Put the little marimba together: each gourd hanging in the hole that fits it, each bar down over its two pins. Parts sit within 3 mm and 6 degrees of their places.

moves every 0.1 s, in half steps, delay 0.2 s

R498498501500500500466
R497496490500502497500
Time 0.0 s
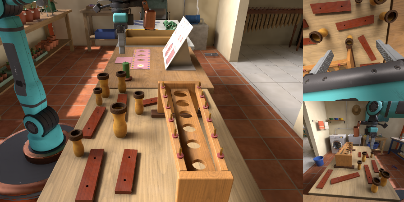C529 R471560460500600500492500600110

R496496471499508496500
R494502448500516493500
R491512427500524490500
R489524414499532486500
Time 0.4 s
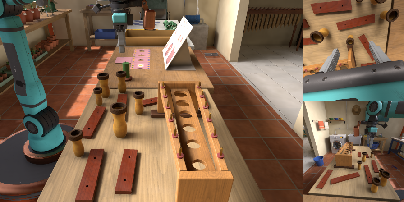C529 R471559457502600500495500600076

R487534408499538481500
R487542408497542480500
R488546409496544478500
R489550414495544479500
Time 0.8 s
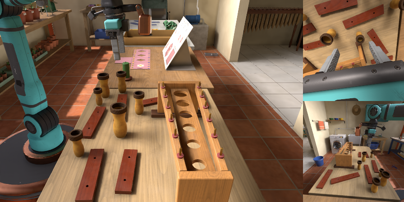C529 R469564443510600499513500599076

R490554415492544479500
R490558415490544480500
R489564414490546480500
R492570417490542483500
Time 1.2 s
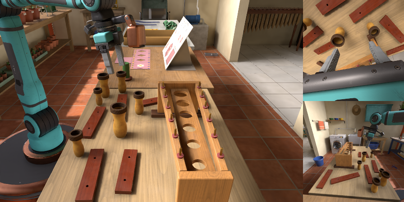C529 R468572430520598493536499593076

R493576426491538484500
R497570445492528489500
R501560464494518492500
R503540480
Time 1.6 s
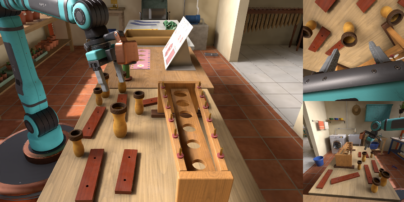C529 R467584418526595484554499584076

R501522492496504498500
R500508497
hold
hold
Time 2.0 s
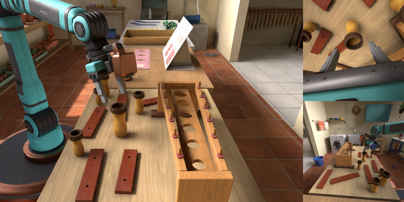C529 R468589415527595481558500582076

hold
hold
hold
R495496504
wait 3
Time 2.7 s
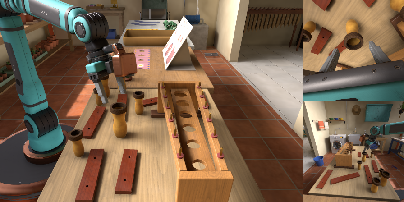C529 R468589415527594481558500582076

hold
R503512500
R508528497
R512542493
R514546492
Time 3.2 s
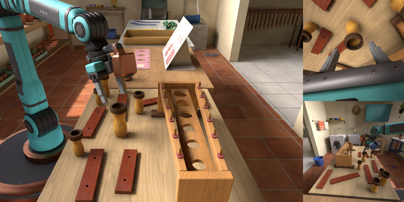C529 R468590415527594481558500582076

R511540495
R506528495
R503516498
hold
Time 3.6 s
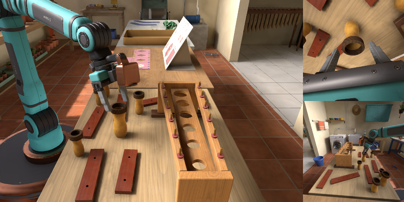C529 R470597414527594481558500582076

hold
hold
hold
R498498501500500500460
R498498501500500500460
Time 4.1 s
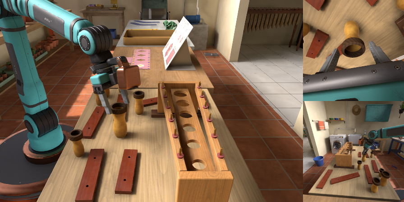C529 R470598414527594481558500582076

R498498501500500500460
R497498502500500500490
R497488502500500500490
R497474502500500500490
R500448503500502500500
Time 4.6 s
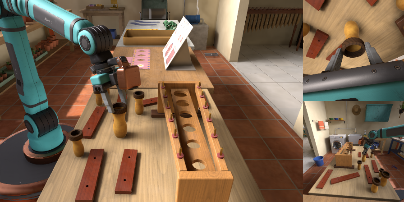C529 R470598414527594481558500582056

R505420504500506500500
R515392507500508500500
R528372512500512500500
R543364518500514500500
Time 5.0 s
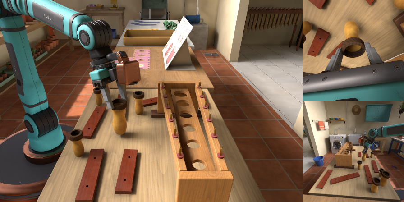C529 R471591414526595481559500581056

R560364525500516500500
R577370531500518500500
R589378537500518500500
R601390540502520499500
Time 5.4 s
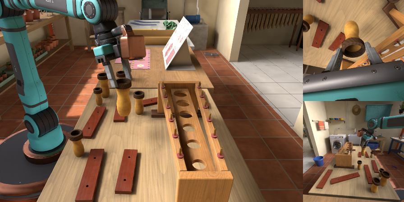C529 R478571416524595479565500576056

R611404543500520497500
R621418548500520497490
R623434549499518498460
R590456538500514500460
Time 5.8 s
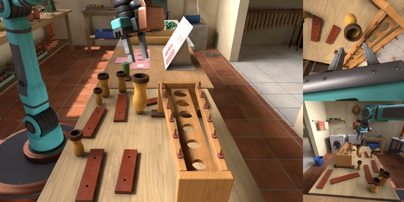C529 R493554422522595477572500569046

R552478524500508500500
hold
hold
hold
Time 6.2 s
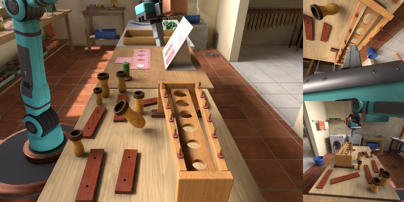C529 R507548427520595475577500563000

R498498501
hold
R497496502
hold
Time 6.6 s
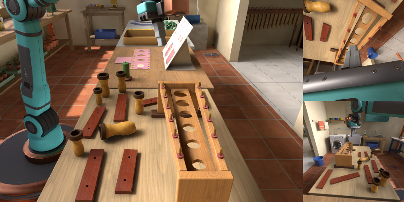C529 R507548427521595475577500563000

R488498497500500500540
R472498488500500500540
R447506474500500500540
R424516464500500500533
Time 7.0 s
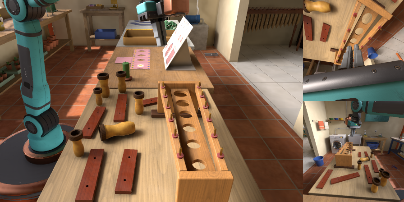C529 R506548427521595475577500563027

R405532455
R390546447
R382558443497500500500
R378564441
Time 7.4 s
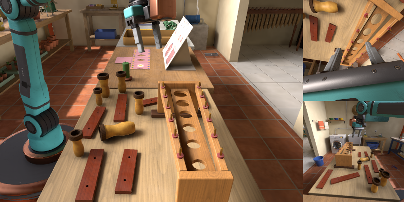C529 R494552420521595475577500563060

R379568442
R379572442
R380576444
R380576444
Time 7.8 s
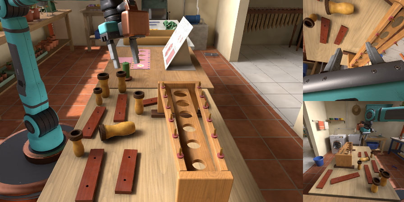C529 R476563411521594475577500564060

R383578444497502500500
R384580443
R386584445
R388588445
